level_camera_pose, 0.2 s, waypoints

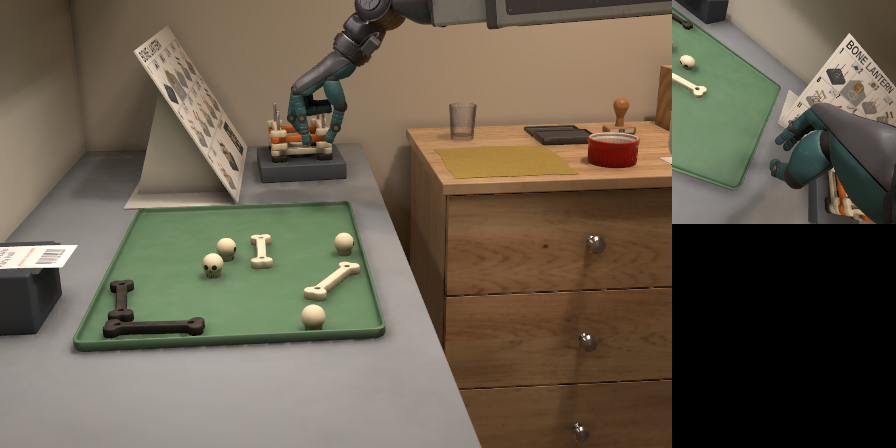R -36 306 1386, 3 100 0, -100 3 8, 22, tips 15 29 122, 23 66 123, 6 65 123, -8 31 78, -18 32 70. Base. Camera 431, -1 31 95, 100 2 0
R491577596503600500400503508022t500500500i500500500m500500500r500500500l500500500 B500500500

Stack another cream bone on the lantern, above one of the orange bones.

R490583567505600498402506520022t499499500i500499500r500500499
